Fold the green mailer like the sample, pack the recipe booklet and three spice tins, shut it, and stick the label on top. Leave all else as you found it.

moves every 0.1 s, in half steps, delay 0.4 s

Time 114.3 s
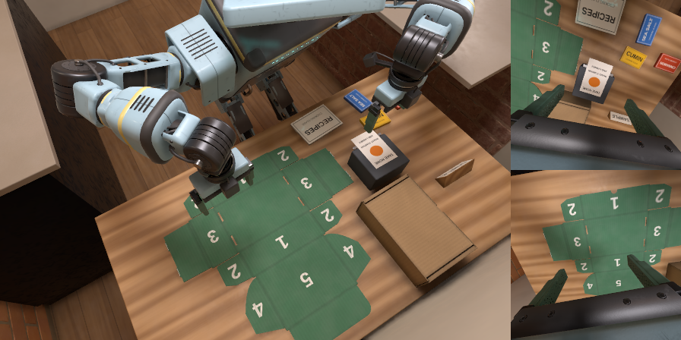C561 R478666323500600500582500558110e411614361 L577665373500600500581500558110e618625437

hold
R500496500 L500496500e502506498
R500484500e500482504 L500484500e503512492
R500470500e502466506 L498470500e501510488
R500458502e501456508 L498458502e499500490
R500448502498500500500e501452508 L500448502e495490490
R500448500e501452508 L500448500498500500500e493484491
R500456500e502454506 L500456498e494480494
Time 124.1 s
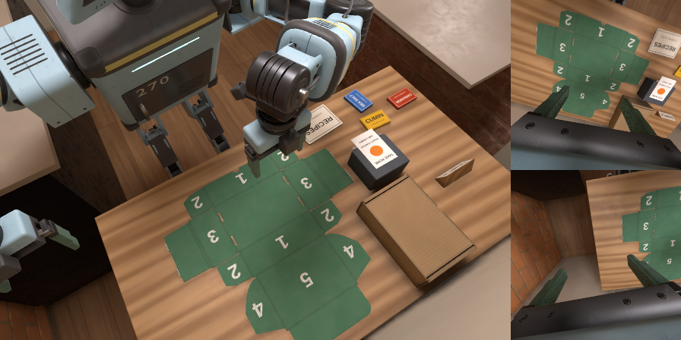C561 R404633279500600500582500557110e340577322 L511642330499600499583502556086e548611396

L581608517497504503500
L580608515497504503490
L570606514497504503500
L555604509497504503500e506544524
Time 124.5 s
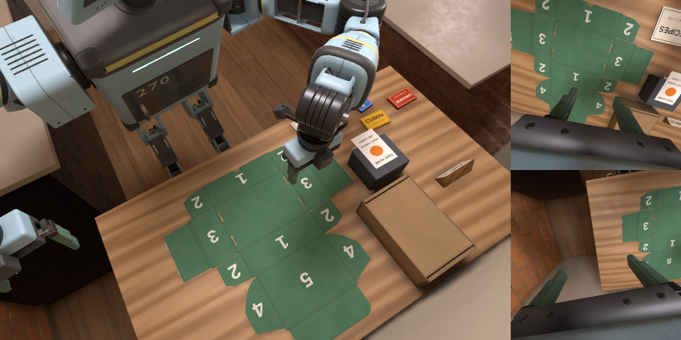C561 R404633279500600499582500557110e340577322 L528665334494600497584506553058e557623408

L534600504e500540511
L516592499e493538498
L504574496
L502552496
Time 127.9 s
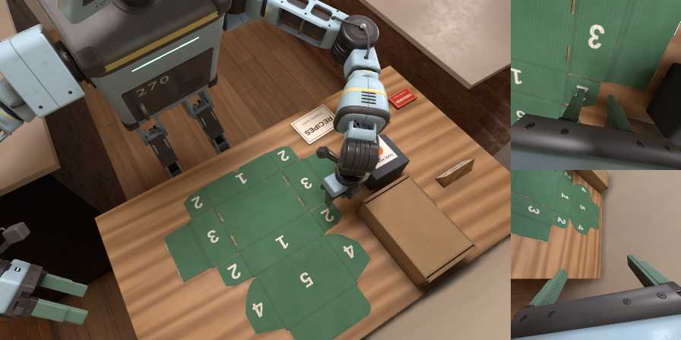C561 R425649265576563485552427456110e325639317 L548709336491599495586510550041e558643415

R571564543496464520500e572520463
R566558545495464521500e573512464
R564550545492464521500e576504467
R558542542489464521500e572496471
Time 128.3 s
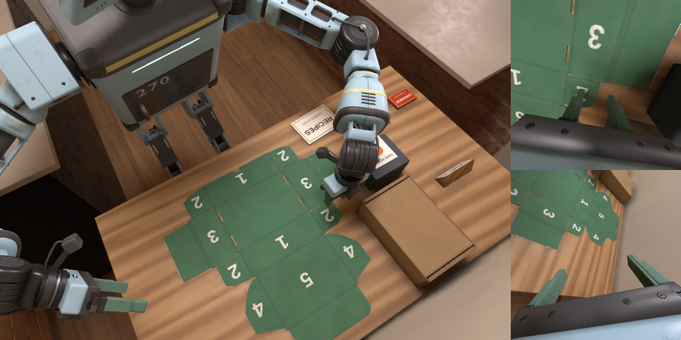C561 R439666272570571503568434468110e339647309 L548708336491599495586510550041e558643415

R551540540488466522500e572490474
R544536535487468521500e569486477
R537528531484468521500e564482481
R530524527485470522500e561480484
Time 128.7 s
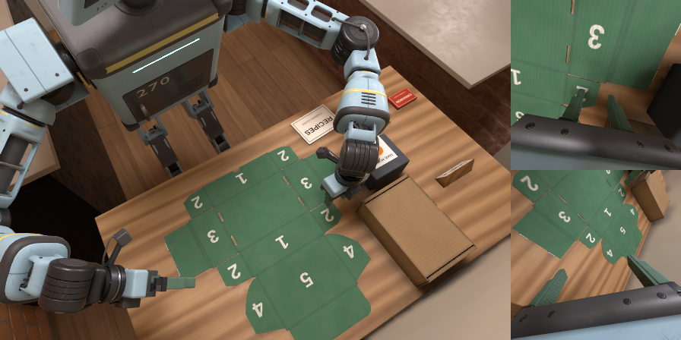C561 R454678281555582516583445492110e356648302 L548708336492599495586510550041e558643415

R526518522485472519500e558476486
R519516515485476519500e551476490
R515512510485478519500e547476492
R512510508487480515500e541478494
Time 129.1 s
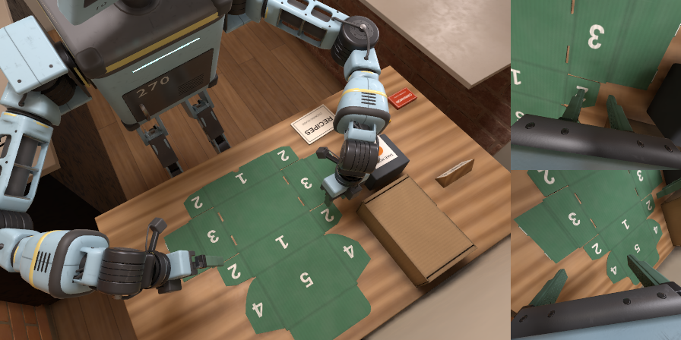C561 R463686289536591518590461519110e370644297 L548709336491599495586510550041e558643415

R510508505488484514500e534478496
R507502502490488512500
R503504500491490511500
R503502500493492507500
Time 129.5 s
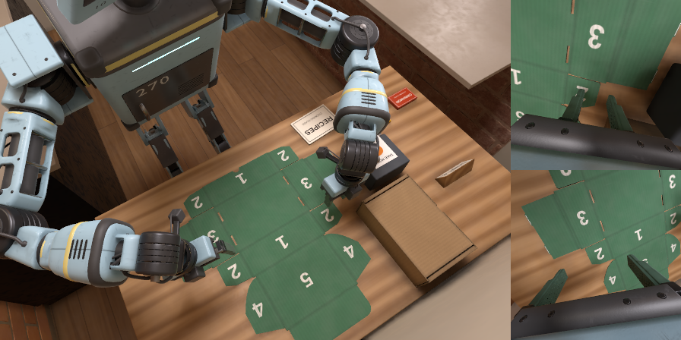C561 R467689292519597513589477539110e381639296 L548709336491599495586510550041e558643415

R500502500496496504500
R500500500499498501500e504490499
hold
hold
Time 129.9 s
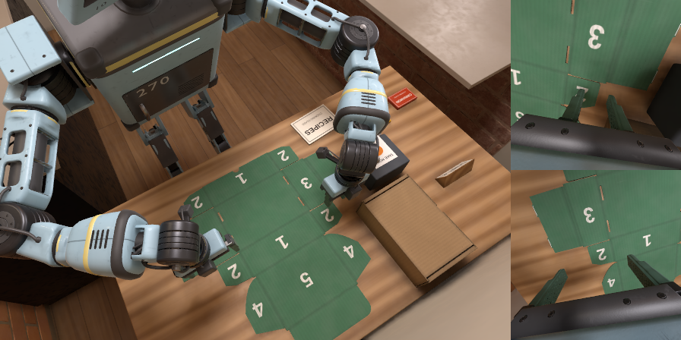C561 R468690292510599506587488549110e386637295 L548709336491599495586510550041e558643415

hold
R501524499500500500476 L497522497
R500546497500500500460 L496542493
R500558497500502500460 L496546493
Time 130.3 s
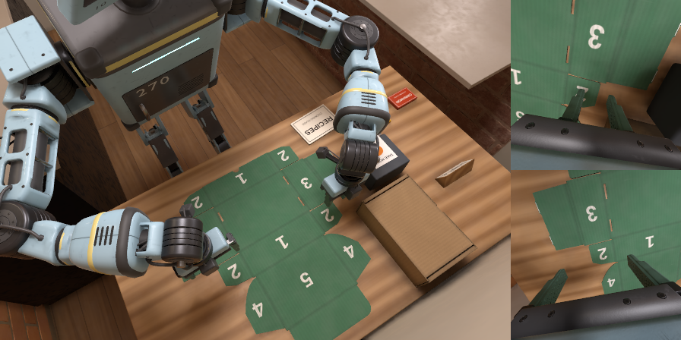C561 R468690292509599505586490550110e386635295 L548709336491599495586510550041e558643415

R500556494500502500460 L497534497500502500500
R502558496500500500469 L500518500
R503560497499500499482
R504560499
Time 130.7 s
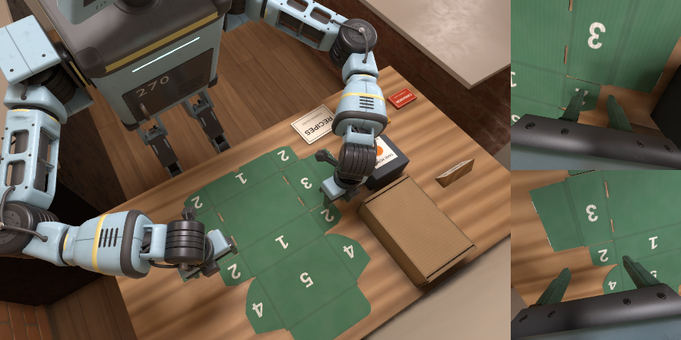C561 R468697292509599505586490550080e387639296 L547714335491599495586510550041e557646414

R506558500500500500500
R504546502e510516505
R501534499e504508502
R501516499
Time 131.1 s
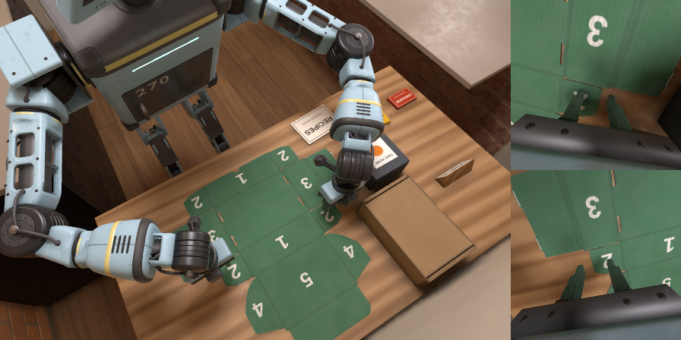C561 R468709291509599505586489549040e388646297 L547716335492600495586510550040e556647413

L500510500
R500512500
hold
R503510500 L497510500
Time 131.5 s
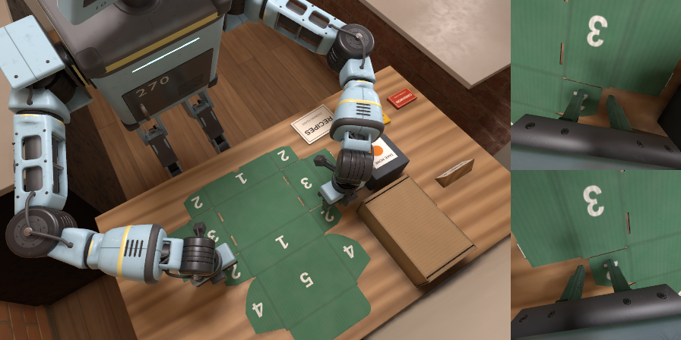C561 R469717291509599505586490549040e389648298 L547716335492600495586509550040e556647413

R510508505 L490508495e499496496
R517506509 L483506491500500503500
R519504512 L479504489
R518502511 L482502489
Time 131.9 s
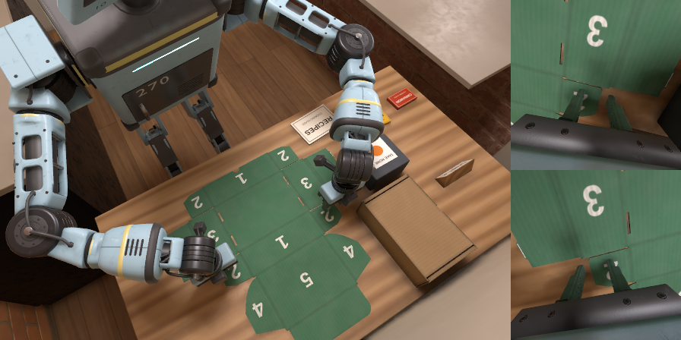C561 R469717291509600505586490549040e389648298 L547716335492600495586509550041e556647413

R512496508 L488496492
R507488504 L493488496
R507474504 L493474496
R510462507 L489462494
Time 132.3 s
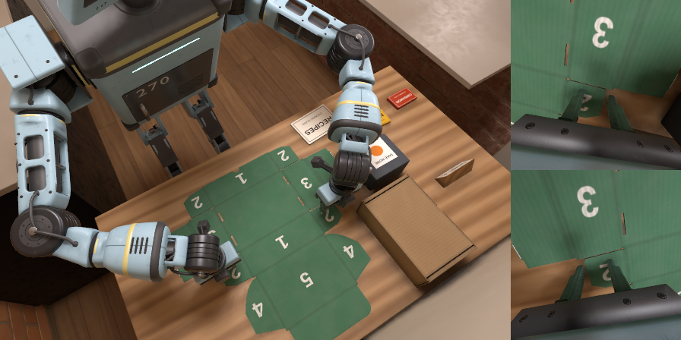C561 R471717293508600504586491549041e392648298 L545716334492600495586509550041e556646411

R517456512 L481458491
R524458514 L478460488
R524470514 L478472488
R515484510 L483484491
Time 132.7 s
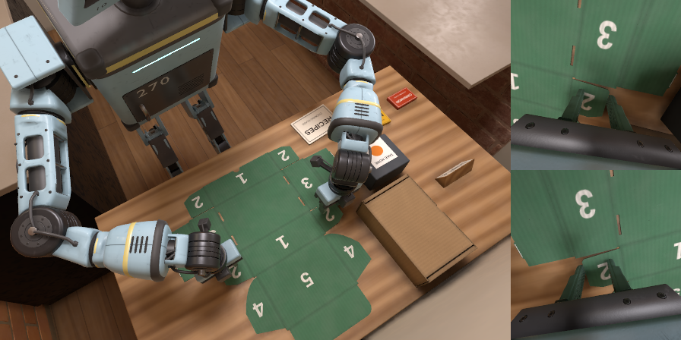C561 R472713293508600505587491549041e392646298 L544712333492600496586509550041e556644411

R496496498504500493500 L503496503496500507500
R475506488508500488500 L524506514492500512500
R468524483509500483500 L531524518492500515500
R475540485509500483500 L524538514491500517500
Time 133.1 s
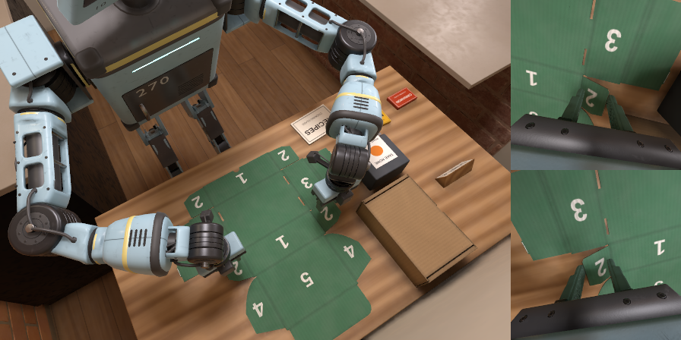C561 R475706295508600504587491549041e394644298 L541705332492600495586509550041e556642410

R489546494508500488500e474522505 L510546505491500514500
R503540500505500490500e491516505 L499540499493500510500
R514522506505500490500 L488522492496500507500
R518504511505500490500 L482504489495500510500
